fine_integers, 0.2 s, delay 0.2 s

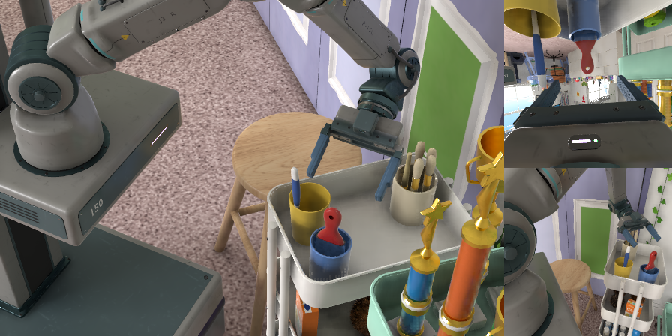R 537 132 754, 0 -91 -41, 100 0 0, 110. Camera 840 -781 1723, -33 63 -70, 89 45 -1
53700,13235,75355,15092,15154,-9814,11000

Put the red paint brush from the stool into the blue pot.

53756,13550,77686,15102,15132,-9830,11000
